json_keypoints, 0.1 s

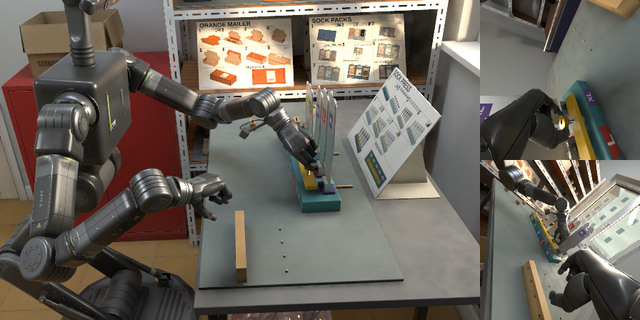R 416 -313 152, 38 24 -89, 51 76 42, 22, tips 15 21 124, 15 73 126, 6 43 74, -10 40 66, -22 39 59. L 641 -29 109, 52 20 -83, -36 93 -1, 13, tips 15 -27 124, 15 -65 126, 7 -44 66, -10 -42 59, -21 -41 53. Base. Camera 565 -1257 807, -9 87 -48, 100 8 -4
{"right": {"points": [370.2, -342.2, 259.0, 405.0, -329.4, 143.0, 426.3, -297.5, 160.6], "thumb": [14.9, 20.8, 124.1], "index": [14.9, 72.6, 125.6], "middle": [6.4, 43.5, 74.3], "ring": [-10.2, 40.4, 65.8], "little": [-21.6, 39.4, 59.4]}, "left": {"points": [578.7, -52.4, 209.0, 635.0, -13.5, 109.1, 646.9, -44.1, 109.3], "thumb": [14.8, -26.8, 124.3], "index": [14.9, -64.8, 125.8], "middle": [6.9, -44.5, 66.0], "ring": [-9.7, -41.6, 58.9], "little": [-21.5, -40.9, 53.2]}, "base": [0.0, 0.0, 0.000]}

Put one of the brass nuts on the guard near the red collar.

{"right": {"points": [370.1, -342.2, 259.0, 404.9, -329.5, 142.9, 426.3, -297.4, 160.6], "thumb": [15.0, 20.7, 124.1], "index": [14.7, 72.4, 125.6], "middle": [6.3, 43.6, 74.5], "ring": [-10.2, 40.8, 65.2], "little": [-21.4, 39.5, 59.3]}, "left": {"points": [577.8, -51.7, 209.5, 636.5, -18.7, 109.6, 643.7, -37.3, 109.7], "thumb": [14.5, -31.3, 123.3], "index": [15.5, -59.1, 124.5], "middle": [6.9, -44.6, 66.2], "ring": [-9.8, -41.6, 59.0], "little": [-21.1, -41.0, 53.2]}, "base": [-0.2, 0.1, 0.000]}
